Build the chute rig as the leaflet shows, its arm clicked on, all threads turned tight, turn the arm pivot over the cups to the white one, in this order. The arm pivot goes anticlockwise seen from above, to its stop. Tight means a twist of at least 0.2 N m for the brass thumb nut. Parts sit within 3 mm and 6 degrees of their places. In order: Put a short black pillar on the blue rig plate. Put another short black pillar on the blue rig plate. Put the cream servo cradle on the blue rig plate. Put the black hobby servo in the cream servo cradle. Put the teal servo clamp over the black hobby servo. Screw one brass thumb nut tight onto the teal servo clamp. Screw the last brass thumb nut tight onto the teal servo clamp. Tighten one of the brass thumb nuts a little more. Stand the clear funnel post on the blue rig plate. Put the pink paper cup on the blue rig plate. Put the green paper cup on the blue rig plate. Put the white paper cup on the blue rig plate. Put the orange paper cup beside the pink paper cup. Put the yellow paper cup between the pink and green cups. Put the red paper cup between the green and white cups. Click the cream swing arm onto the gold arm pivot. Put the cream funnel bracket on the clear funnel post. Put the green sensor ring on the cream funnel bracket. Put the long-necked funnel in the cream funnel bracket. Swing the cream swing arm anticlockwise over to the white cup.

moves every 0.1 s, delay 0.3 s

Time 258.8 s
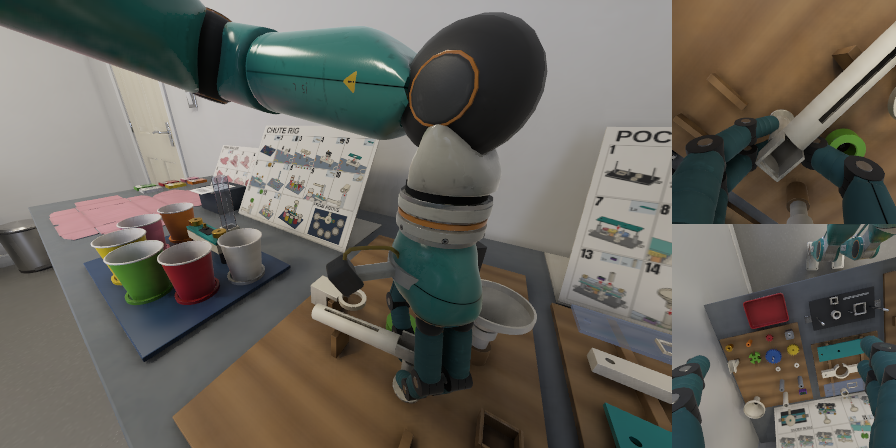C524 R585475200500600500430500571126t500425646i512574647m488574647e586441129 L515554289500600500485500599006t500511645i512488647m488489646e458482335 E546524

L500498500e502495500
L500490500t500480490i500518492m500514494
L500478500m500515493
L500465500t500479489i500519491m500516493
L498456501
L492451506t500478488i500521490m500517492
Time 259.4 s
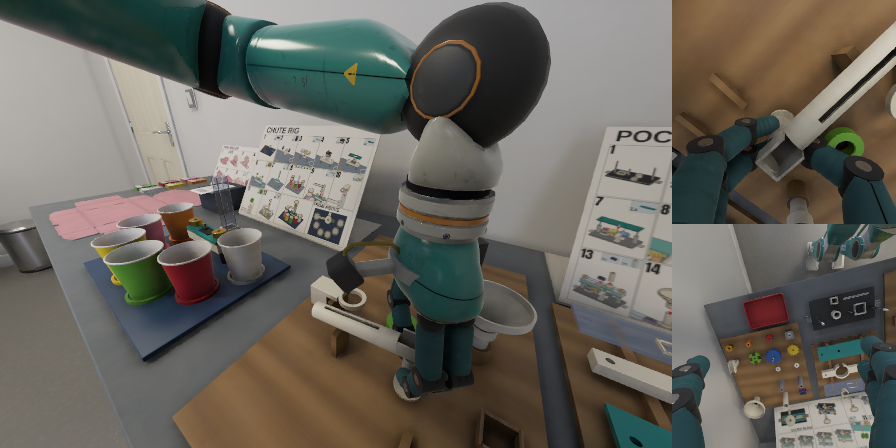C524 R585475200500600500430500571126t500425646i512574647m488574647e586441129 L515551288500600500485500599006t500511645i512488647m488489646e458478335 E546524

L482452511t500475486i500523489m500519491
L469464519
L457479525e441477500
L451491529e431481495
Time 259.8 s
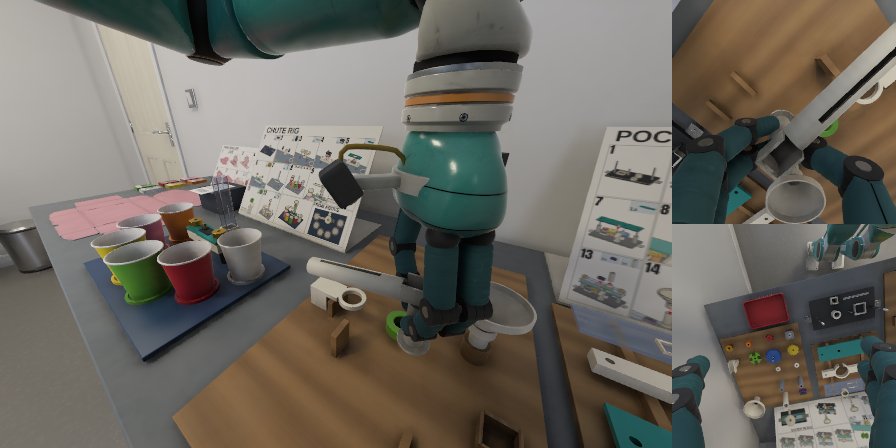C524 R585475200500600500430500571126t500425646i512574647m488574647e586441129 L513531290501600500485500599005t500511645i512488647m488489646e451466337 E546524

L450497530500501500500e428483488
L448501529
L448500529499500500500
L449500530
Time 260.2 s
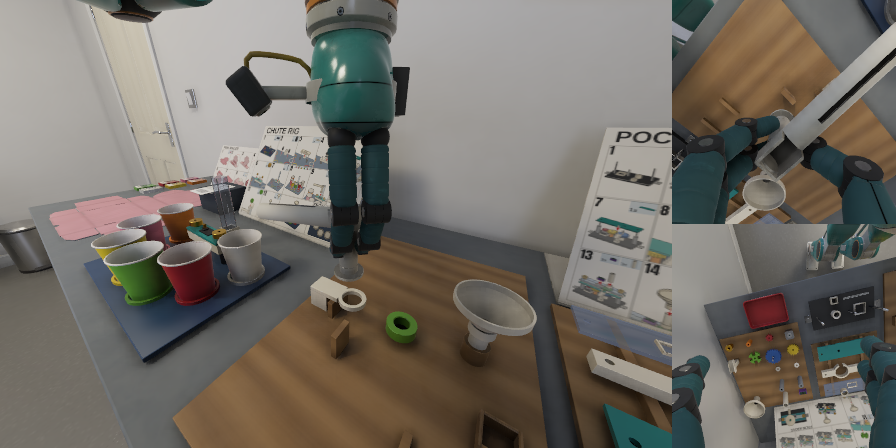C524 R585475200500600500430500571126t500425646i512574647m488574647e586442128 L494523302501600500486500599005t500511645i512488647m488489646e422458334 E546524

L448500531
L449500532
L450500532500501501500
L452500535
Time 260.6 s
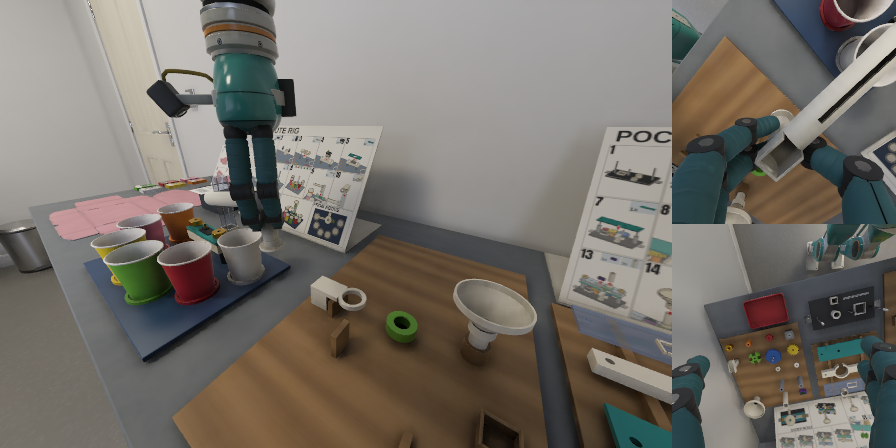C524 R585475199500600500430500571126t500425646i512574647m488574647e586441128 L471523315502600499486502599005t500511645i512488647m488489646e394447319 E546524

L455500539e482490474
L459500544
L463500546500501500500
L468501543
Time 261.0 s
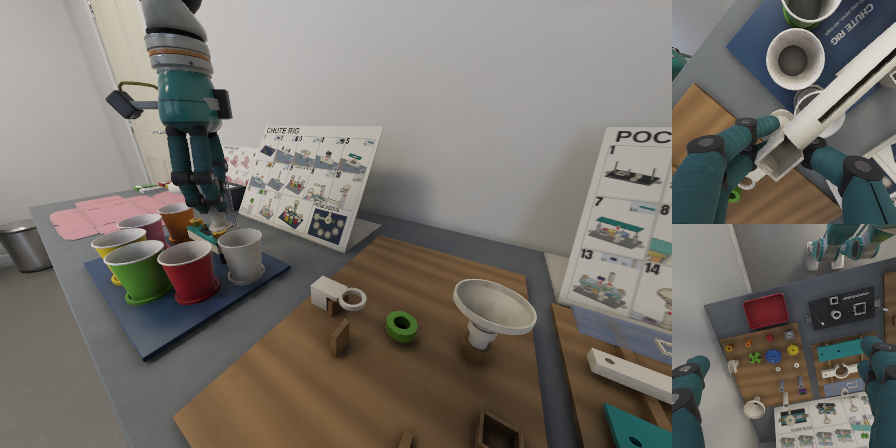C524 R585475200500600500430500571126t500425646i512574647m488574647e586441128 L449524330502600498486502599005t500511645i512488647m488489646e382440303 E546524

L474503539500500501500
L479513531500500501500
L484522523
L492524512
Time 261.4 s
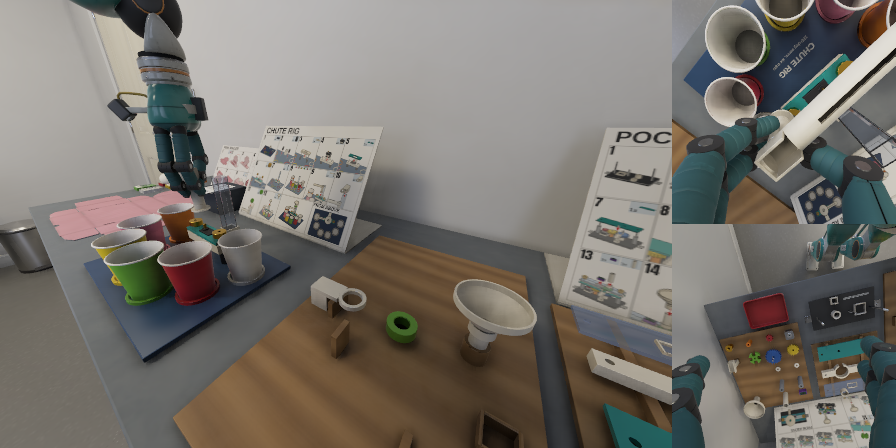C524 R585475200500600500430500571126t500425646i512574647m488574647e586442128 L434524349502600498487503599005t500511645i512488647m488489646e382440303 E546524

L498520504
L500511500
hold
hold
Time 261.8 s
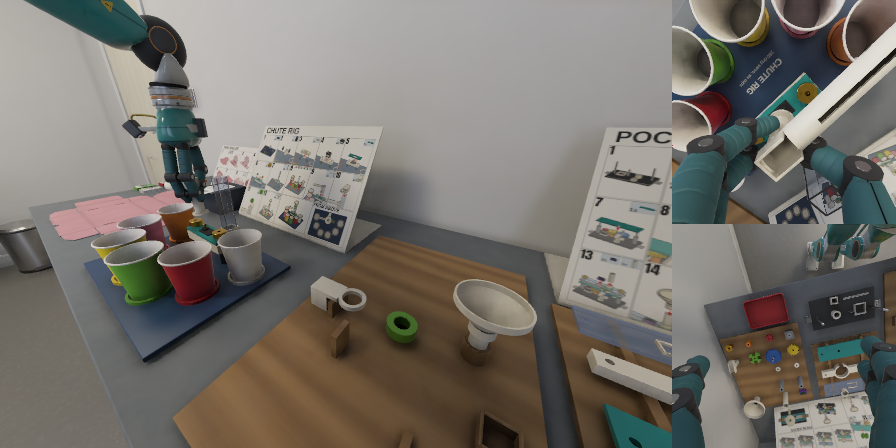C524 R585475200500600500430500571126t500425646i512574647m488574647e586442128 L429533358502600497487503599005t500511645i512488647m488489646e384442308 E546524

L500500500
hold
L500502501499500501500
L500504502498500503500t500476487i500523488
